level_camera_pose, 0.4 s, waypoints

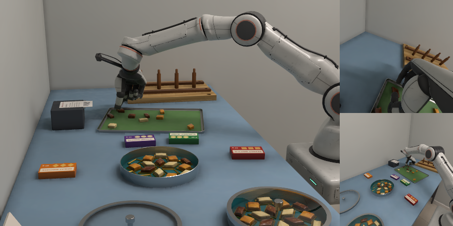R -196 505 1698, -21 98 0, 8 1 100, 17, tips 24 40 154, 25 93 156, 9 62 106, -14 57 94, -31 55 85. Base. Camera 526, 0 30 96, 100 0 0
R451626674479598500508501600017t500500500i500500500m500500500r500500500l500500500 B500500500

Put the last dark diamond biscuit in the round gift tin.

R451626674478598501509501600016r500500499
